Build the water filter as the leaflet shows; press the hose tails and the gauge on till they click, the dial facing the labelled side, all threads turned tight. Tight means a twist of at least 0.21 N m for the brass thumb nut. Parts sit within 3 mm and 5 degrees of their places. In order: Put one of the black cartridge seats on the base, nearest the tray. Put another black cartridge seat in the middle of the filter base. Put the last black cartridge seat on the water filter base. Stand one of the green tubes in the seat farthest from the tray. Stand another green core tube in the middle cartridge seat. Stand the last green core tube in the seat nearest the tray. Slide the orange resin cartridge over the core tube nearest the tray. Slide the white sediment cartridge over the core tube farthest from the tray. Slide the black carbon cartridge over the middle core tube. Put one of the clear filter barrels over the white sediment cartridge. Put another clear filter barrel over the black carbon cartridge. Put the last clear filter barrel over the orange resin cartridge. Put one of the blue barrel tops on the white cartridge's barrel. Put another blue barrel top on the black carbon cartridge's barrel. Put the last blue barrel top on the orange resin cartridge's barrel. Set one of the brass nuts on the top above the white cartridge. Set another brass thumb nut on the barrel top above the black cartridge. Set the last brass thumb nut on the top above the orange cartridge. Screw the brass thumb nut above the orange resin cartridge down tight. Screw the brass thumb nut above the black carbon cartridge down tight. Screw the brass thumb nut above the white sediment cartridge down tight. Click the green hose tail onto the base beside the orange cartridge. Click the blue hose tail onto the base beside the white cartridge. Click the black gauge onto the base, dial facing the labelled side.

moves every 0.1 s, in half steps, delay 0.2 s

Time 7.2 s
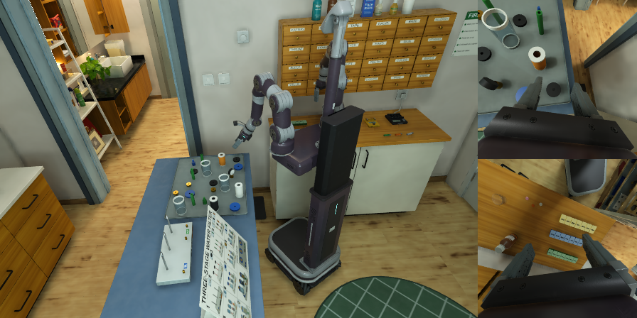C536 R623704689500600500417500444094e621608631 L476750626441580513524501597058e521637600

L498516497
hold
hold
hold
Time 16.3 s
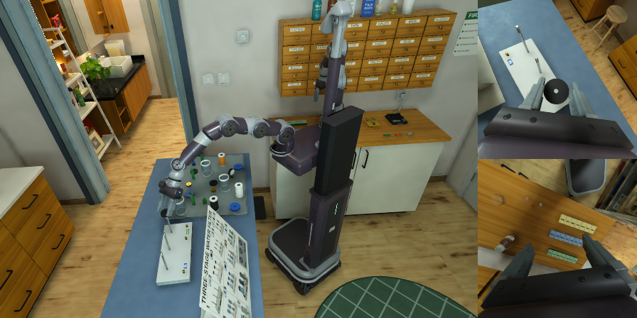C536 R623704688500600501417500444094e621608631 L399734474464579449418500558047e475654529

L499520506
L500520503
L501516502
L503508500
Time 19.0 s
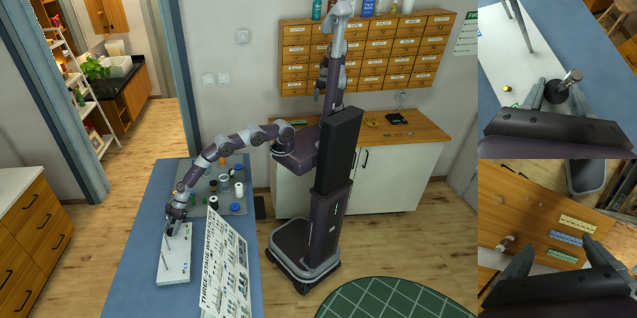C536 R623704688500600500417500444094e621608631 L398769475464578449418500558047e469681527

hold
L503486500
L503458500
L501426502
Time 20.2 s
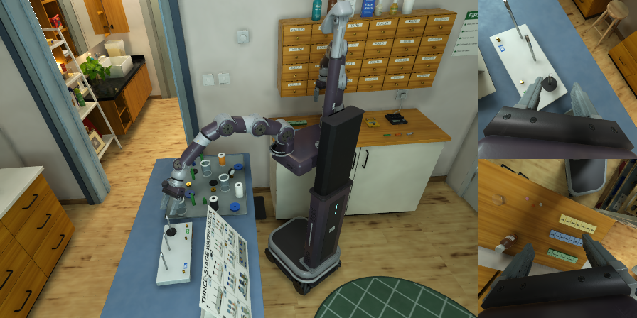C536 R623704688500600501417500444094e621608631 L399740488466579450418500557056e473652537

L513500614505498497500
L514500613505498497500
L514500613505498497500
L514500613505500497500
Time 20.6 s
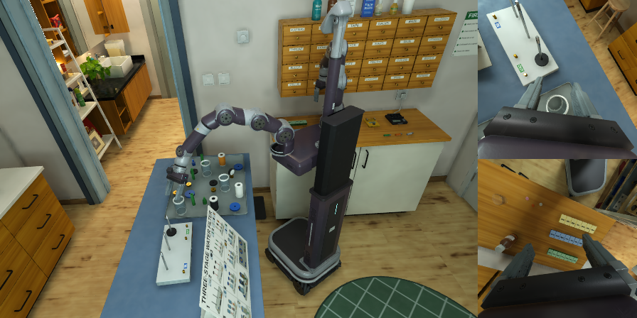C536 R623704688500600501417500444094e621608631 L402739515468582452416500555056e473647550

L514500613507500495500
L513500614
L513500614505502497500
L514500613507502495500
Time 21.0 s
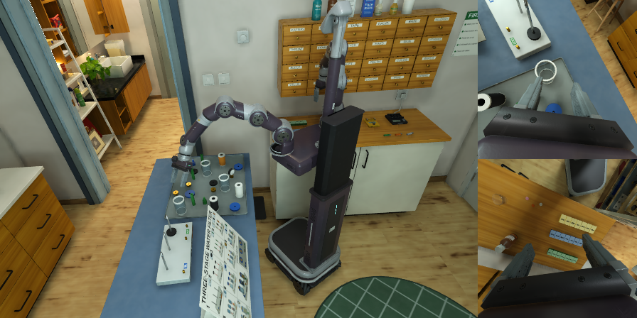C536 R623704688500600501417500444094e621608631 L404740536470584454416500554056e474645563

L513500611
L511500612506502498500
L511500612508502497500
L513500611507502495500
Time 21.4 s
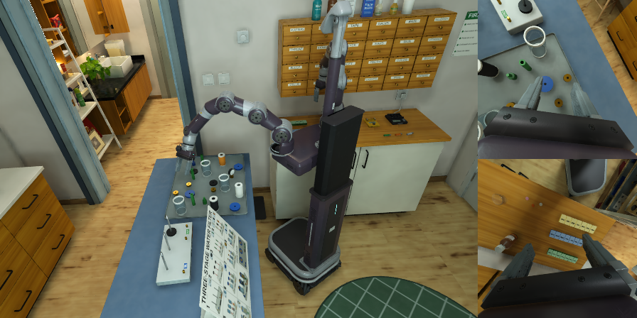C536 R623704688500600500417500444094e621608631 L406740563472586457417500555056e475646576

L514500613505502497500
L513498604506502498500
L512500592
L508506570503502498500
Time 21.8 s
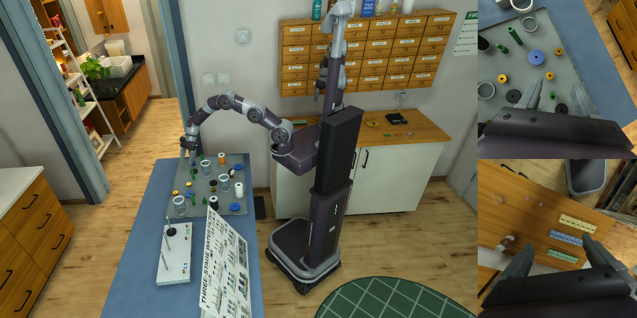C536 R623704689500600500417500444094e621608631 L408740584473587460417500556056e476649588

L507520547
L505530524
L501534509
L501524502
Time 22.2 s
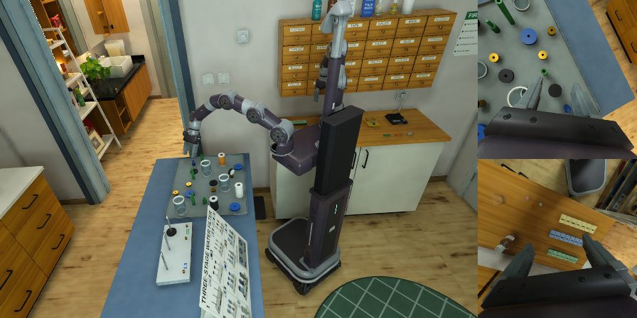C536 R623704689500600500417500444094e621608630 L409744597474588461418501557056e476655594

L503510498
L502500499
hold
hold
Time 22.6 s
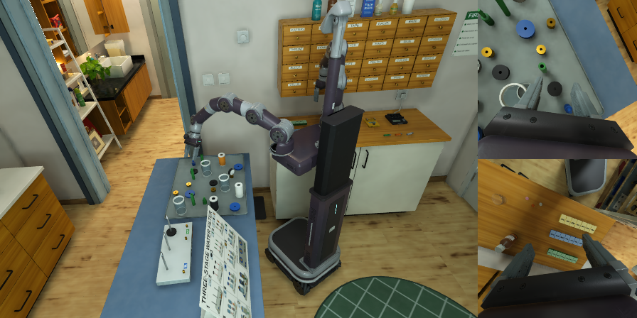C536 R623704689500600500417500444094e621608630 L410748598474589462418501557056e476657594

hold
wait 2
L502496496
hold
hold
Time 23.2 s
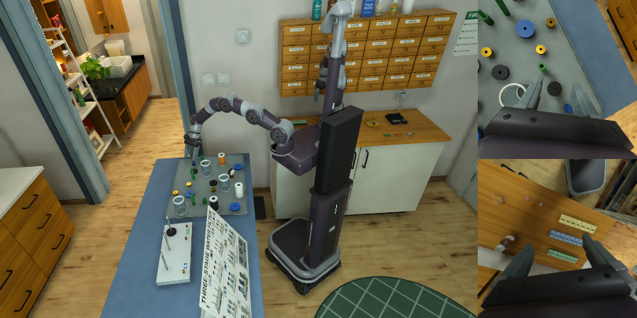C536 R623704689500600500417500444094e621608630 L409748598474589462418500557056e476657594

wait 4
L502516503
L501536509
L500548507
L501554502
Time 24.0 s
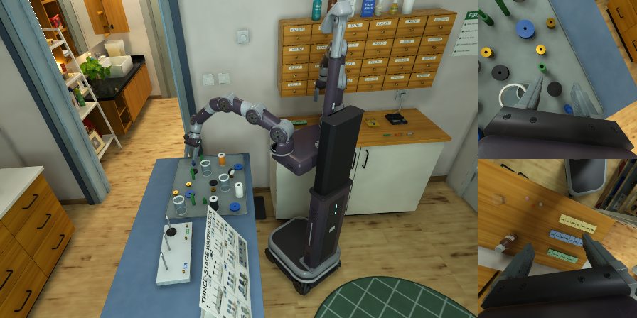C536 R623704688500600500417500444094e621608630 L410751598474589462418501557056e475660595

L502554499
L503554498
L503554498
L502552499
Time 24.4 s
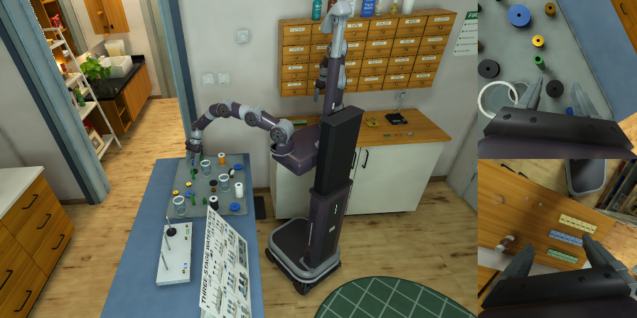C536 R623704689500600500417500444094e621608630 L409764599474589461418501557056e473669596

L500546500
L501536502
L503518500
L502504499
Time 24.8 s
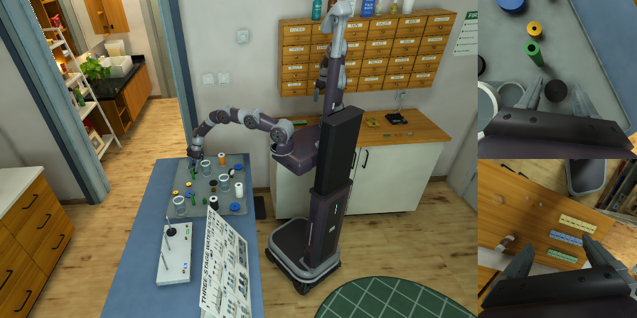C536 R623704689500600500417500444094e621608630 L409774599474589461418501557056e471678597

hold
L502498499501500502496
hold
L502496499500500500496
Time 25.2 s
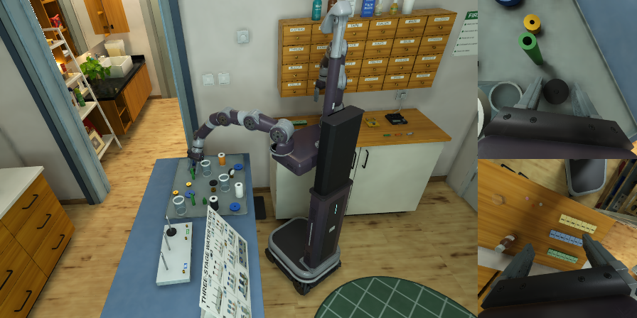C536 R623704688500600500417500444094e621608630 L409775599473589462418500557053e471678597

hold
L502498499500500500496
hold
hold
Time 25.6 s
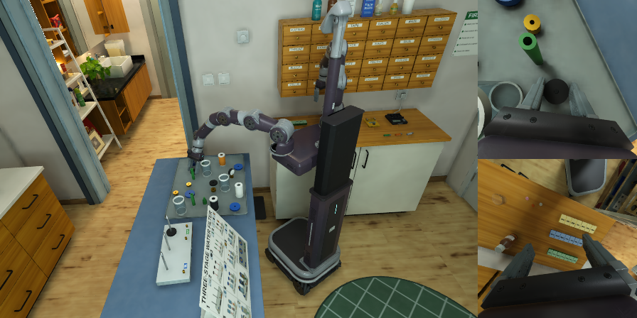C536 R623704689500600500417500444094e621608630 L409775599473589462418500557047e471678597

hold
L503470500500502500496
L504440502
L503416515502510499500
L505406528500518500500
L505410545500526500500
